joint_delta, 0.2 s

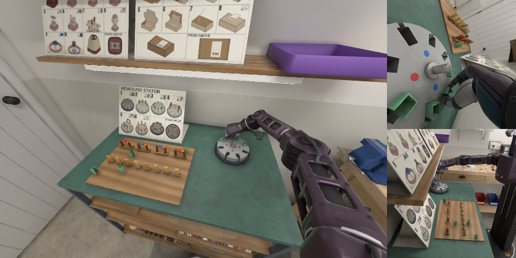R joints 78 39 -92 37 137 -61 -119, 643 -281 918, 45 0 -89, 0 100 0, 12, tips 12 22 105, 13 57 105, 5 37 56, -8 35 50, -18 34 45. Torso joints 685. Base. Head -7 39. Camera 136 -14 1416, 77 -10 -63, -13 -99 0

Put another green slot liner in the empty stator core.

R513514498529491503521501t501498500i500501500m500500500r500500500l500500500 B500500500 E501501
